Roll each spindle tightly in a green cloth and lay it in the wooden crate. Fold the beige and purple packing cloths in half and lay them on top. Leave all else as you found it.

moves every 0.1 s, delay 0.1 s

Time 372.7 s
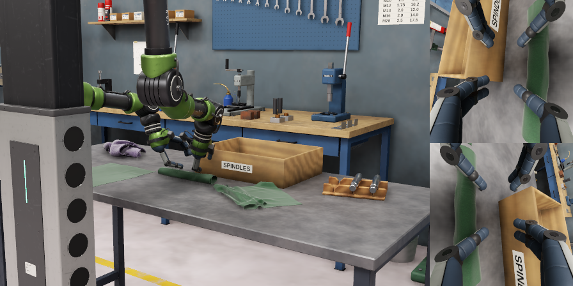C510 R491598718503567574545433559041t500470645i512529646m488529647e465524610 L473598732571567523456567441041t500530645i512471647m488472646e378524675

R492498488486500510500 L491498489486500510500
R492501489486500511500 L492500490486500511500
R493503490486500511500 L492503490486500511500
R493503491486500511500 L493504490486500511500
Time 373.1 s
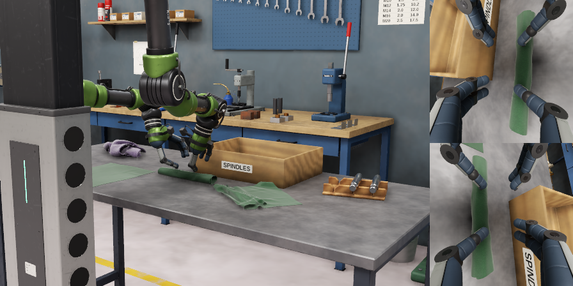C510 R488597714495577563551448568042t500470645i512529646m488529647e466524613 L470597728562577513449552432041t500530645i512471647m488471646e380524677

R493506491486500510500 L493507491486500510500
R494511492487500509500 L494510492487500509500
R495516494489500508500 L495516494489500508500
R497519496492500507500 L497519496492500507500
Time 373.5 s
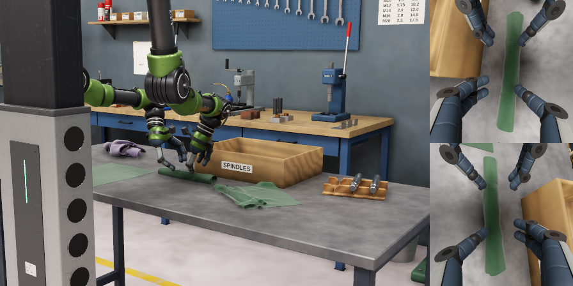C510 R486600711486585551556465575042t500470645i512529646m488529647e469523619 L467600725553585500444536425041t500530645i512471647m488471646e385523681

R498519498494500505500 L498520497494500505500
R499517498496500503500 L499516498496500503500
R499511498497500502500 L499511499497500502500
R499506498
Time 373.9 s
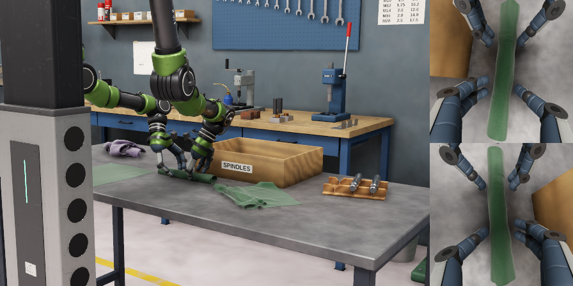C510 R485606710481587545558473577042t500470645i512529646m488529647e472522625 L467606724549587494442527423041t500530645i512471647m488471646e390522686

L499502499
hold
hold
Rt500500501i500499500m500499500 Li500501500
Rt500509500i500491500m500491500 Lt500492500i500509500m500509500
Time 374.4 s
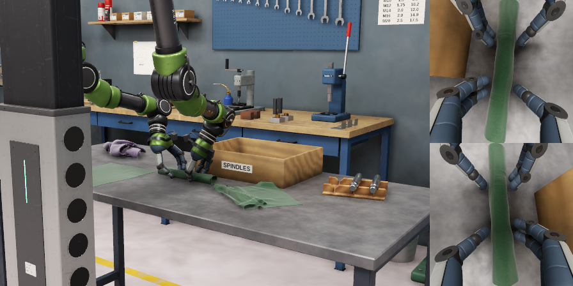C510 R485607710480588544558474577041t500471645i512529646m488529647e472522626 L467607724548588493442526423040t500529645i512471647m488471646e391522687

R500501500t500512500i500488500m500488500 L500502500t500489500i500512500m500512500
R500502500t500512500i500488500m500488500 L500502500t500489500i500512500m500512500
Rt500502500i500499500m500499500 Lt500498500i500501500m500501500
Rt500512496i500492497m500490497 L499501499t500491497i500508497m500508497
